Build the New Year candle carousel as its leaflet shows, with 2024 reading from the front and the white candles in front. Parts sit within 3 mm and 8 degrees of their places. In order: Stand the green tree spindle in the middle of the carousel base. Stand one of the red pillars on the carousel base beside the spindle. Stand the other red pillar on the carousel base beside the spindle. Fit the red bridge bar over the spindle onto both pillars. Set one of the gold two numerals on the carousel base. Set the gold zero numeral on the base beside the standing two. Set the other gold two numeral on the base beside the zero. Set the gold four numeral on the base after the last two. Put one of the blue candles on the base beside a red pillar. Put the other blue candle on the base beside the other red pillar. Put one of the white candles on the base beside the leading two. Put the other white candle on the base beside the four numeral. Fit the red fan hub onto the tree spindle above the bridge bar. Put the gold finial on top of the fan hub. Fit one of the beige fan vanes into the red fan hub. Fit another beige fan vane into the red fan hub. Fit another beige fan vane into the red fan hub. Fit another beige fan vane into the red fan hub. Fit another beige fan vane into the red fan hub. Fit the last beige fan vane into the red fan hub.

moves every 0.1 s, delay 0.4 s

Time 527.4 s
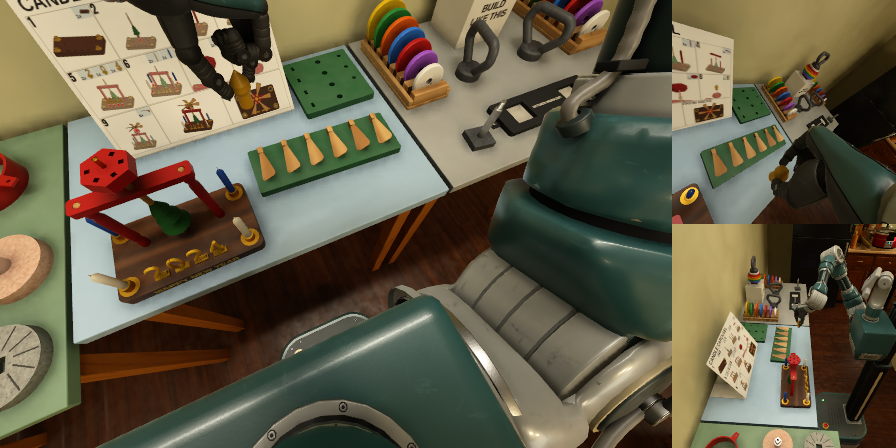C566 R466552321499600501556499583008t515530624i515564625m506544570r490541562l479540556e531484306

R444502481500481501500e461519506
R449504482500483501500e463529515
R462509487499487502500e470530517
R476512491500492502500e480525514
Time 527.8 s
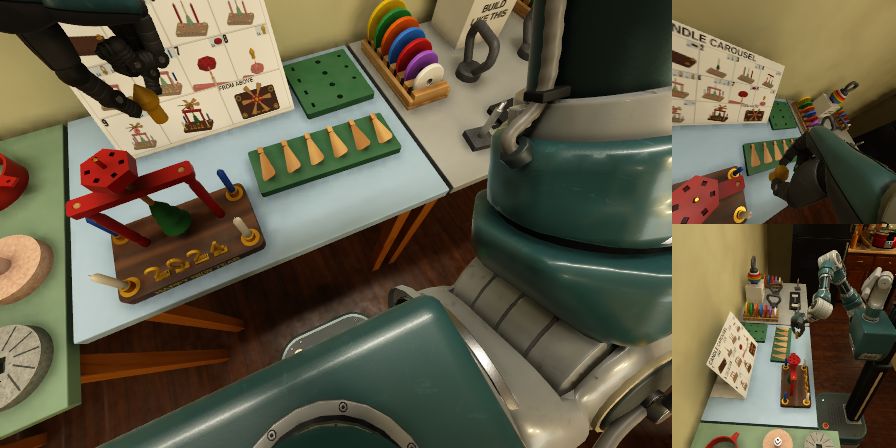C566 R440552312499600501527499596008t515530624i515564625m506544570r490541562l479540556e514486304

R489508495500496501500e490514509
Re496506504
hold
hold
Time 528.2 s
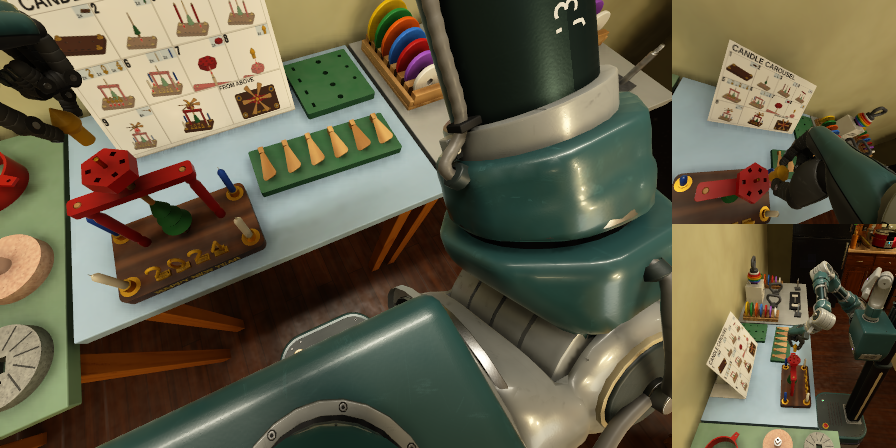C566 R426555307498600501511499599008t515530624i515564625m506544570r490541562l479540556e502497309

hold
hold
hold
R501500499
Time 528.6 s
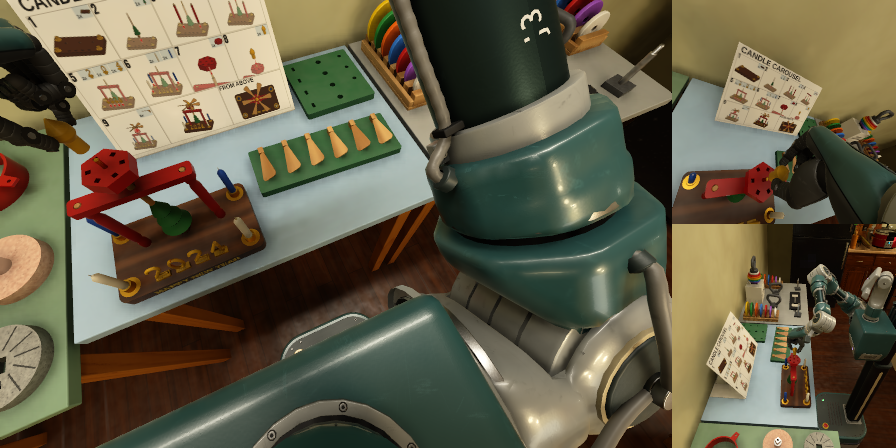C566 R425556307498600501511500599008t515530624i515564625m506544570r490541562l479540556e500499310

hold
R501500499
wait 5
R500503498
R499507498500500499500
R498510498
R498510498500500499500
R499508498
